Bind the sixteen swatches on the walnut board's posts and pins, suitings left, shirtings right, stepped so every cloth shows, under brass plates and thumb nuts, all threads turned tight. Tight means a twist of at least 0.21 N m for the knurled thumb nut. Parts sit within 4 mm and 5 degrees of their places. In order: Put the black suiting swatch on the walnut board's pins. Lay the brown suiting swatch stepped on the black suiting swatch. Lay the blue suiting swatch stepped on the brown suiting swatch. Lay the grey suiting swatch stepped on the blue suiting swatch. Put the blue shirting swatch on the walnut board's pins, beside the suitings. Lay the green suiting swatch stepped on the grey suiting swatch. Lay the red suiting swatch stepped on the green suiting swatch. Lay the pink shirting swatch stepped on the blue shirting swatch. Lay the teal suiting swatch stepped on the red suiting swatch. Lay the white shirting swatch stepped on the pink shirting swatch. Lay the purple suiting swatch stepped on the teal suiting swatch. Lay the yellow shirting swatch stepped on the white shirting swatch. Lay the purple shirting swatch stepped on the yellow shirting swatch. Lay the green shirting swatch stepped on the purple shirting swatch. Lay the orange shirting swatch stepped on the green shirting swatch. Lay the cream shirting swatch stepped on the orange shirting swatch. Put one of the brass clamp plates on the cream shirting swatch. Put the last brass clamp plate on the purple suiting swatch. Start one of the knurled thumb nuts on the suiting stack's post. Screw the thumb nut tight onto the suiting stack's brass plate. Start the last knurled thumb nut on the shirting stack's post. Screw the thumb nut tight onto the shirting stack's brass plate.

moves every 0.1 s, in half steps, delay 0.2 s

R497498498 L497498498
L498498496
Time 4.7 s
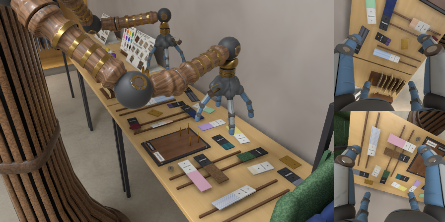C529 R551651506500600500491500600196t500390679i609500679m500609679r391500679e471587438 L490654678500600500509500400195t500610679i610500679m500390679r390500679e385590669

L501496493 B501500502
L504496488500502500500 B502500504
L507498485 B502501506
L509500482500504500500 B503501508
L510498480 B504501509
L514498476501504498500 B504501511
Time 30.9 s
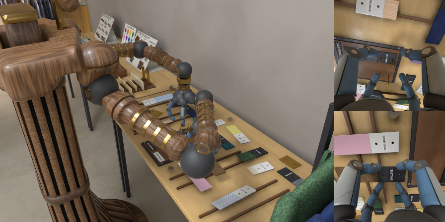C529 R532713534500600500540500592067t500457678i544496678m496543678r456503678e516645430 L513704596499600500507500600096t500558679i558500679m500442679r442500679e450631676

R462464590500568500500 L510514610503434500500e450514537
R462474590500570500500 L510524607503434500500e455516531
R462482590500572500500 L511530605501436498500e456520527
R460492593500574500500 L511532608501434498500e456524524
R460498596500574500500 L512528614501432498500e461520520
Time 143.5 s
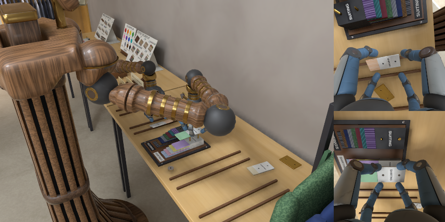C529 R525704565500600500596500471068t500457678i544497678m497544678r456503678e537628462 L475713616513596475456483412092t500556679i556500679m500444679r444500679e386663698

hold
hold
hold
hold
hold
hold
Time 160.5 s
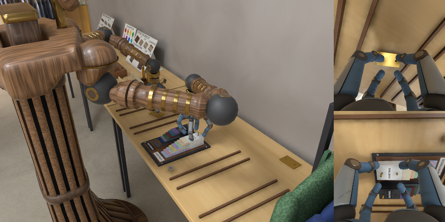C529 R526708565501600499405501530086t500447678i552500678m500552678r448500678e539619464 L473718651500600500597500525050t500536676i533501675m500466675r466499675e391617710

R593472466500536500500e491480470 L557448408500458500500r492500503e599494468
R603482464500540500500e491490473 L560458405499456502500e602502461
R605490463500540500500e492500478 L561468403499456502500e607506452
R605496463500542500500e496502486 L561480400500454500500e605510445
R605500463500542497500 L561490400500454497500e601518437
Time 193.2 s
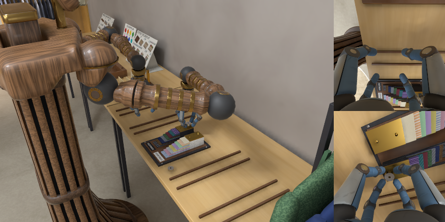C529 R519709591500600500414500550039t500470679i529500678m500529678r471500679e543629490 L454702621500600500528500596100t500560679i560500679m500440679r440500679e399616708

R498498499500410500500
R498498499500410500500
R498498499502410501500e502480504
R500498497502410501500
R500498497500410500500
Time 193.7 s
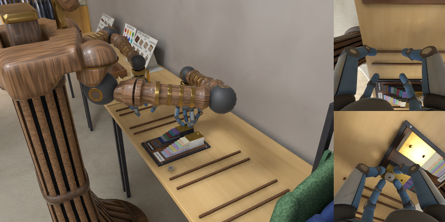C529 R519709591500600500406500465039t500470679i529500678m500529678r471500679e543623491 L454702621500600500528500596100t500560679i560500679m500440679r440500679e399616708

R498498499500410500500e502482507
R498498499500408500500
R498498499501408498500
R498498499502416501500e501486506
R498498499502450501500
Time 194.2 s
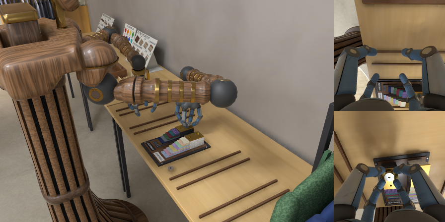C529 R519709591500600499468499405039t500470679i529500678m500529678r471500679e544618492 L454702621500600500528500596100t500560679i560500679m500440679r440500679e399616708

R498498499500484500500
hold
hold
Rt500505501i495500501m500496501r505500500
R500498497500502500500t500510501i491500501m500491501
R500498497500504500500t500505500i495500500m500495500r506500500
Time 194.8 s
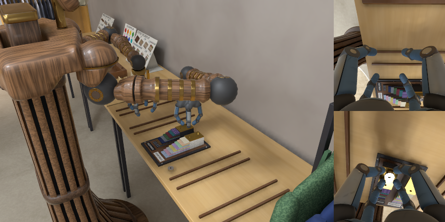C529 R519709591500600500499500400039t500470679i529500678m500529678r471500679e544615493 L454702621500600500528500596100t500560679i560500679m500440679r440500679e399616708

R498498499501506498500t500505499i494500499m500494499r506500499
R498498499501510498500t500504498i496500498m500496498r503500498
R498498499500518500500t500509496i489500495m500489495r509500495
R498498499500546500500t500512494i485501492m499485492r513500493
R498498499500576500500t500511495e499514502
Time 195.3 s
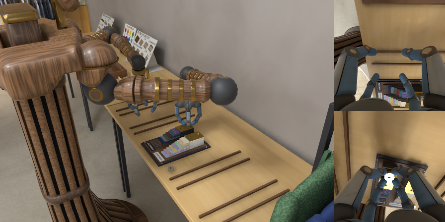C529 R519709591500600500494500400027t500477679i523499679m501524679r476500679e544616492 L454702621500600500528500596100t500560679i560500679m500440679r440500679e399616708

R497498498500588500500t500511495m499484492
R497496498500590500500t500512494i484501491m498482491r515499492
R497496498500592500500t500513493i482501490m498481489r516499491e498518499
R497498498500592500500m498480489r517499491
R498496499498590499500i482502490e499518502
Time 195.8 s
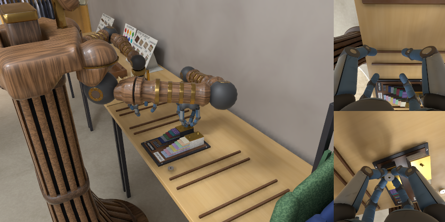C529 R519709591500600500433500426024t500479679i522499679m501523679r477501678e544620491 L454702621500600500528500596100t500560679i560500679m500440679r440500679e399616708

R498496499498590499500
R497496500500590500500e498518503
R497496500500590500500
R498496499500592500500
R498496499500592500500i482503490m496481490r516498492e497522498
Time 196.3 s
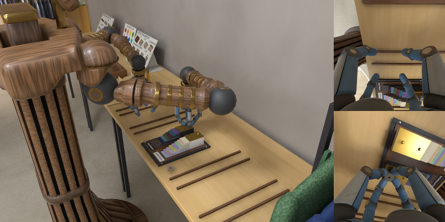C529 R519709591500600500400500505024t500479679i521499678m502522679r478500678e543625490 L454702621500600500528500596100t500560679i560500679m500440679r440500679e399616708

R498496499500590500500
R497496500498590499500
R499496502500590500500e496522502
R500496500500590500500
R500496500500592500500
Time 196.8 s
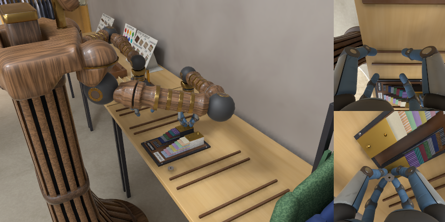C529 R519709590500600499441500581024t500479679i521499678m501522679r478500678e542632490 L454702621500600500528500596100t500560679i560500679m500440679r440500679e399616708

R498496499500592500500e493528502
R498496499500590500500
R498496499498590499500i483503491r515498492
R498496499498590499500e493526502
R498496499500590500500
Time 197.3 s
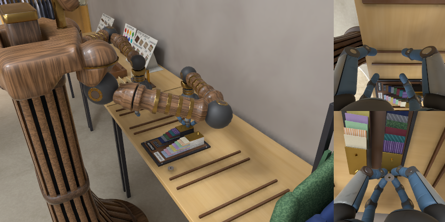C529 R519710591499600500525500597024t500479679i521499678m501523679r478500678e540639489 L454702621500600500528500596100t500560679i560500679m500440679r440500679e399616708

R498496499500592500500e491530498
R500496497500592500500
R500496497501590498500
R500496497498590499500e489532504
R500496497498590499500
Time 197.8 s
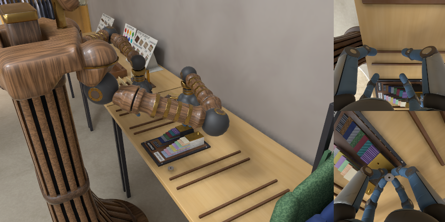C529 R519710591499600500591501542024t500479679i521500679m500523679r478500678e538648489 L454702621500600500528500596100t500560679i560500679m500440679r440500679e399616708

R498496499500592500500e486534504
R498496496500592500500
R498496496500590500500
R497496498500590500500e482536506
R497496498498584499500
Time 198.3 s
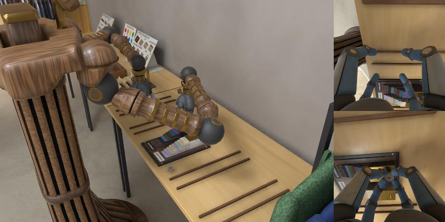C529 R519710591499600500590501456024t500479679i521500679m500522679r478499678e533659489 L454702621500600500528500596100t500560679i560500679m500440679r440500679e399616708

R497496498498552499500
Rt500512493r515500492
hold
hold
R497496498500496500500t500506497i492502496m499490495r508500496e508484499
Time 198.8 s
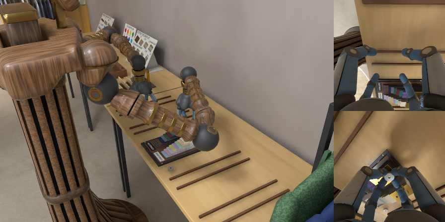C529 R519710591500600500550500414024t500479679i521500679m500522679r478499678e530666491 L454702621500600500528500596100t500560679i560500679m500440679r440500679e400616708

R497496498500494500500t500500501i499500500m500499500r500499500e515472497
R497496498500490500500t500499500i501500500m500501500r499500500e517470495
R497498498500482500500t500499500i501500500m500502500r499500500e515470497
R497498498500452500500t500498499i502500499m500502499r498500499
R500498497500422500500t500498499i502500499m500502499r497500499e518462494
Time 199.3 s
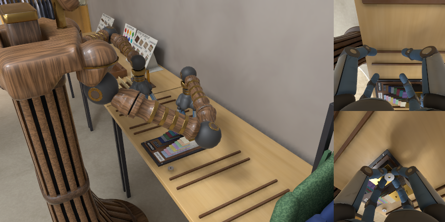C529 R519709591500600500554500416027t500477680i523500679m501524680r476499679e532662490 L454702621500600500528500596100t500560679i560500679m500440679r440500679e399616708

R500498497502410501500t500494499i506500499m500505499r494500500
R498498499502408501500m500504500r496501501e515462497
R498498499500408500500t500496500
R498498499500408500500
R498498499502408501500r499500500e512466501
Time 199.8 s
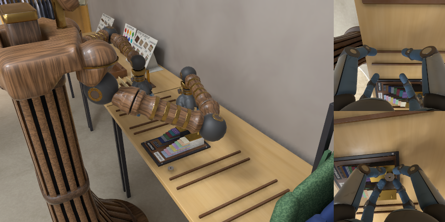C529 R519709591500600500595500470037t500472678i528500678m501528678r471499678e536651489 L454702621500600500528500596100t500560679i560500679m500440679r440500679e399616708

R498498499500410500500m499501500
R500498497500410500500e510466503
R500498497500408500500
R498498499500408500500
R498498499500408500500e508470506
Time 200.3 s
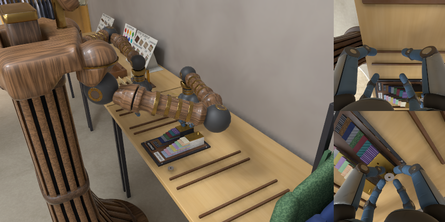C529 R519709591500600500583500555040t500470679i530500678m500530678r470500679e540642489 L454702621500600500528500596100t500560679i560500679m500440679r440500679e399616708

R498500499499408502500
R498498499499410502500e508472503
R498498499502410501500
R498498499500408500500e506474502
R498498499500408500500
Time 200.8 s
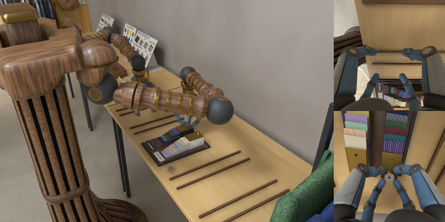C529 R519709591500600499509501600040t500470679i530500678m500530678r470500679e542634490 L454702621500600500528500596100t500560679i560500679m500440679r440500679e399616708

R498498499500408500500e504478508
R498498499500410500500
R498498499500410500500e505474504
R498498499502408501500
R500498497500408500500
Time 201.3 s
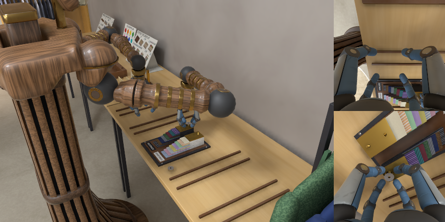C529 R519709591500600499428501569040t500470679i530500678m500530678r470500679e543627490 L454702621500600500528500596100t500560679i560500679m500440679r440500679e399616708

R500498497500410500500e503480502
R498498499500408500500
R498498499501408498500e502482504
R498498499502410501500
R497498498500410500500e502482504
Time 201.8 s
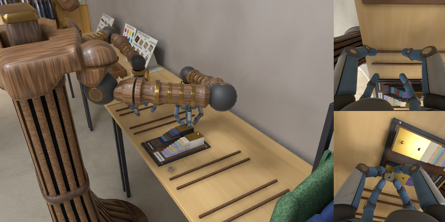C529 R519709591500600499401500487040t500470679i530500678m500530678r470500679e544621491 L454702621500600500528500596100t500560679i560500679m500440679r440500679e399616708

R498500499500408500500
R498498499500408500500
R498498499502408501500e500486503
R498498499502408501500
R500498497501416498500
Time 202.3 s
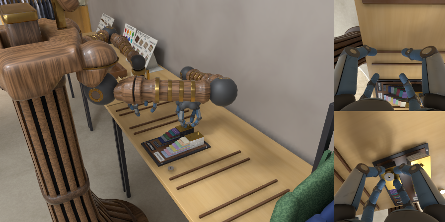C529 R519709591500600500448500415040t500470679i530500678m500530678r470500679e544616492 L454702621500600500528500596100t500560679i560500679m500440679r440500679e399616708

R498500496500450500500
R498498499500484500500
hold
hold
Rt500502500i498500500m500498500r502500500
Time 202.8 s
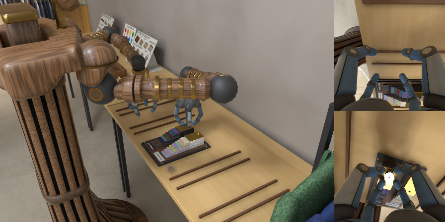C529 R519709591500600500504500400040t500470679i530500678m500530678r470500679e544613493 L454702621500600500528500596100t500560679i560500679m500440679r440500679e399616708

R498500499500502500500t500508500i493500500m500492500r508500500e500500503
R498500499500504500500t500503500i498500500m500498500r502500500e500500503
R497500498500506500500t500504498i494500497m500494497r506500497e500502503
R497498498500508500500t500502500i499500500m500498500r502500500e500504500
R498498499500518500500t500504501i497500501m500497501r503500501e500502503
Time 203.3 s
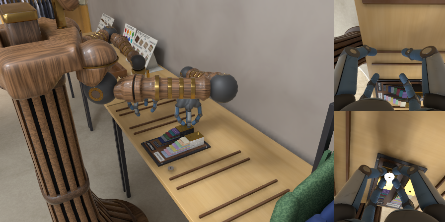C529 R519709591500600500502500400031t500475679i526500678m500526678r474500679e544613493 L454702621500600500528500596100t500560679i560500679m500440679r440500679e399616708

R500498497500548500500i503500502
R498500499500576500500t500499500m500496500r504500500
R500498497500588500500t500505496i493501496m500493496r506500496e500514497
R500500497500592500500t500511494i485500493m500487493r513500493
R498498499500592500500t500514493i481500490m500484490r516500490
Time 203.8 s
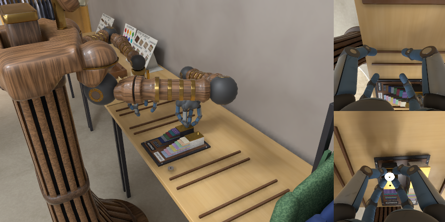C529 R519710591500600500458500409027t500476679i527500679m500523679r478500679e544615492 L454702621500600500528500596100t500560679i560500679m500440679r440500679e399616708

R498498499500592500500i485500492r516499491e498518499
R498498499500592500500i486500493
R498498499500590500500r515498492
R500496497500590500500i486499493m499485492e498518499
R500496497498592499500
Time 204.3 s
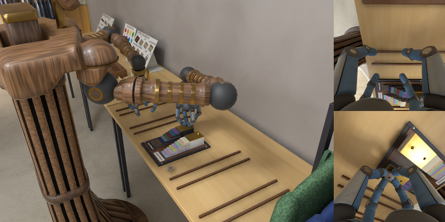C529 R519710591500600500403500476022t500479678i522500677m500521677r479501677e544620491 L454702621500600500528500596100t500560679i560500679m500440679r440500679e399616708

R498498499498592499500
R497498498500592500500e498520496
R498498496500592500500
R497498498500590500500
R497496498500590500500r515497492e497522498
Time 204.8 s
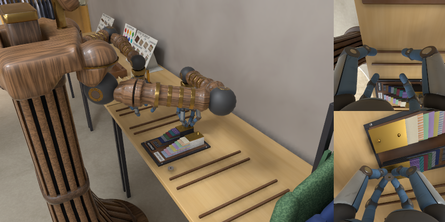C529 R519710591500600500420500560022t500479678i521500677m500521677r479501678e543625490 L454702621500600500528500596100t500560679i560500679m500440679r440500679e399616708

R497498498500592500500
R497498498500592500500
R497496498500590500500e496526499
R497498498500590500500
R497498498500592500500e494528498
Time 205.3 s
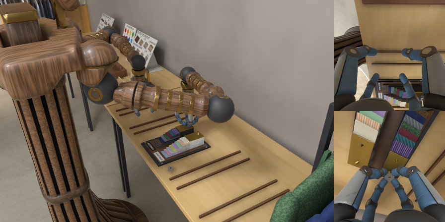C529 R519710591500600500496500600022t500479678i521501677m500521678r479500678e542632489 L454702621500600500528500596100t500560679i560500679m500440679r440500679e399616708

R497496498500592500500
R497498498500592500500e493528499
R497498498500590500500
R497498498500590500500i486497492m499485491r515496492
R497496498500592500500e490534500
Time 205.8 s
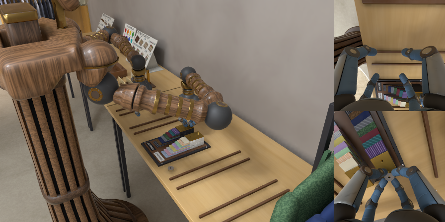C529 R519710591500600500575500566022t500479678i521501677m500521678r479501678e540640489 L454702621500600500528500596100t500560679i560500679m500440679r440500679e399616708

R497496498500592500500
R496498499500592500500e489532504
R496498499500592500500
R496496499500590500500e486534504
R498496499501590498500
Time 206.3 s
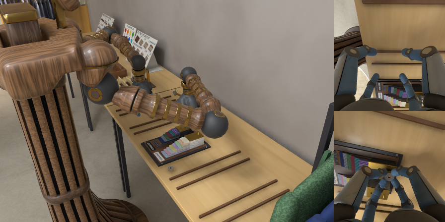C529 R519710591499600500598500483022t500479678i521500677m500521677r479500678e537649489 L454702621500600500528500596100t500560679i560500679m500440679r440500679e399616708

R497498500501592498500e484538508
R497496500500586500500i486498493m498486492r514496492
R497496500498552499500t500513493
hold
Rt500511494i489498495m499489495r512497494
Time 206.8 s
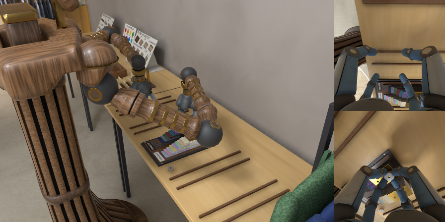C529 R519710591499600500558501418022t500479678i521500677m500520677r479500678e533660489 L454702621500600500528500596100t500560679i560500679m500440679r440500679e399616708

Rt500510495i491498496m499491496r510497495
Rt500508496i493498496m499492496r508497496
R498498499500498500500t500503498i497499498m500497498r503499498
R498498499500496500500t500499500i500500499m500500499r499500500
R498498499500492500500t500499500i501500500m500501500
R497498498500482500500t500498500i502499500m500501500r499500500
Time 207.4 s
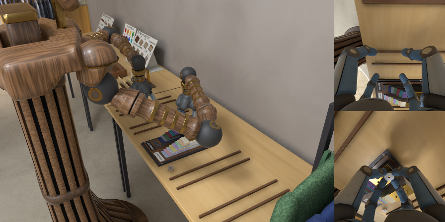C529 R519710591500600500553500415024t500478678i522501677m499521678r478500678e532661490 L454702621500600500528500596100t500560679i560500679m500440679r440500679e399616708

R497498498500452500500t500498500i502499500m500502500r498500500e512474497
R498498499500422500500t500495500i505499500m500505500r495500500
R500498500502410501500t500495500i506499501m501506500r495500500e517460498
R500498497502408501500r495500500
R500498497500408500500t500498500i502500501m501503501r497500501
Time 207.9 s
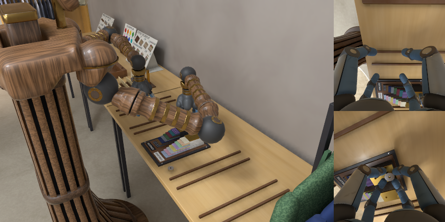C529 R519710591500600500585500447033t500473679i526500677m499526678r474500678e535656489 L454702621500600500528500596100t500560679i560500679m500440679r440500679e399616708

R498498499500408500500e514464501
R498498499500410500500
R498498499500410500500e512466501
R498498499502408501500
R500498497500408500500e509468502
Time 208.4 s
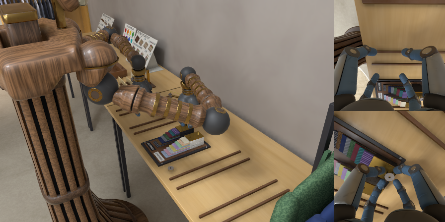C529 R519710591500600500597500524040t500471678i530500678m500530679r470500679e539646489 L454702621500600500528500596100t500560679i560500679m500440679r440500679e399616708

R500498497500408500500
R498498499500408500500e508468506
R498500499500408500500
R498498499500408500500
R498498499499410502500e508470503
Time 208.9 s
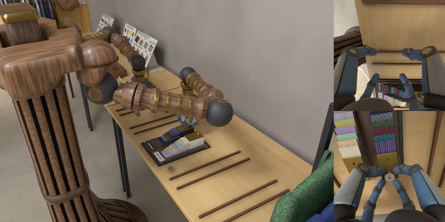C529 R519710591501600500533500594040t500471678i529500678m500530679r470500679e541636489 L454702621500600500528500596100t500560679i560500679m500440679r440500679e399616708

R498498499500410500500
R498498499500408500500
R497498498500408500500
R498498499500408500500e505476504
R498498499500408500500
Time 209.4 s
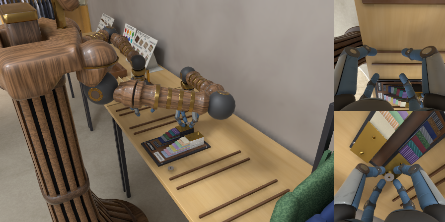C529 R519710591500600500447500585040t500471678i529500678m500530679r470500679e543629490 L454702621500600500528500596100t500560679i560500679m500440679r440500679e399616708

R498498499500408500500e503478505
R500498497500408500500
R500498497500410500500e502482504
R498498499500410500500
R498498499502408501500e502480504
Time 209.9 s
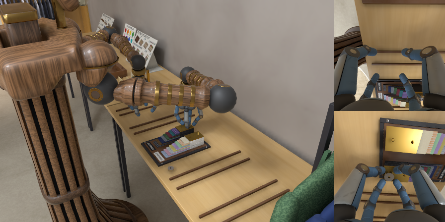C529 R519710591500600500401500512040t500471679i529500678m500530679r470500679e544623491 L454702621500600500528500596100t500560679i560500679m500440679r440500679e399616708

R498498499502408501500
R498498499500408500500
R498498499501408498500e502482504
R498498499501408498500
R498498499500408500500
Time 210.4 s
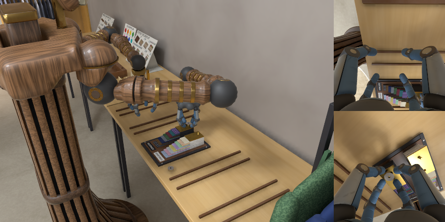C529 R519710591500600500429500430040t500471679i529500678m500530679r470500679e544618492 L454702621500600500528500596100t500560679i560500679m500440679r440500679e399616708

R498498499500408500500e501486506
R500498497500416500500
R500498497500450500500
R498500499502484501500
hold
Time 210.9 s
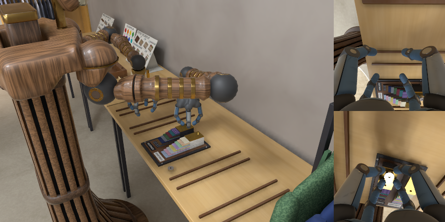C529 R519710591500600500503500400040t500471678i529500678m500530679r470500679e544613493 L454702621500600500528500596100t500560679i560500679m500440679r440500679e399616708

hold
Rt500502500i498500500m500497500r503500500
R498498499500502500500t500508500i493500500m500492500r505500500
R498498499500504500500t500509500i491500500m500495500r506500500
R498498499500506500500t500504500i496500500m500495500r506500500
R497498498500508500500t500499500i495500500m500495500r506500500
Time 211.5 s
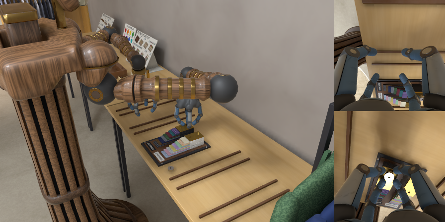C529 R519710591500600500506500400035t500473679i528500679m500527679r472500679e544613492 L454702621500600500528500596100t500560679i560500679m500440679r440500679e399616708

R497500498500518500500t500505498i494500497m500493497r506500497
R500500497500548500500t500510495i487500493m500487493r511500493e500504500
R498500499500576500500t500511494i486501491m500487492r512500492
R498498499500588500500t500511494i485501492m499486492r514499492
R498496499500592500500t500511494i484502491m499485491r515498492e499518502
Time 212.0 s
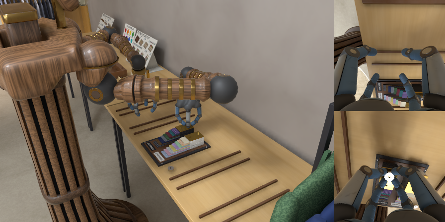C529 R519710591500600501485500401024t500478679i522499679m500522679r478501679e544614492 L454702621500600500528500596100t500560679i560500679m500440679r440500679e399616708

R498496499500592500500t500512494i483502491m498484491
R498496499500592500500r515497492e499516502
R500496497499592502500
R497496498499592502500e499516502
R497496498500592500500
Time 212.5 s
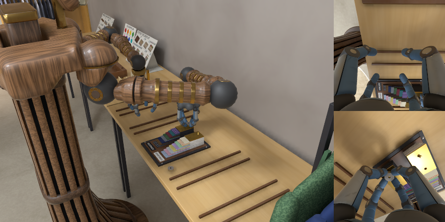C529 R519710591500600501414500449023t500479678i521499678m501521678r479501678e544618491 L454702621500600500528500596100t500560679i560500679m500440679r440500679e399616708

R498496499498592499500
R498496499500592500500e498518503
R498496499500592500500
R498496499500592500500r515496492
R498496499500592500500e497520500
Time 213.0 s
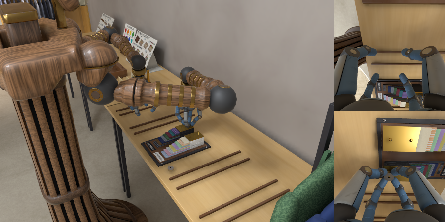C529 R519710591500600500406500535023t500479678i521499678m500521678r479501678e543624490 L454702621500600500528500596100t500560679i560500679m500440679r440500679e399616708

R498496499500592500500
R498496499500592500500
R498496499500592500500e496526499
R498496499500590500500
R498496499500590500500e496524499
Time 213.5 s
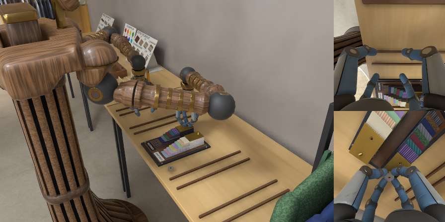C529 R519710591500600500469500595023t500479678i521499678m500521678r479500678e542630489 L454702621500600500528500596100t500560679i560500679m500440679r440500679e399616708

R498496499500592500500
R497496498500592500500e493528502
R497496498500592500500
R498496499500592500500e493528499
R498496499500592500500
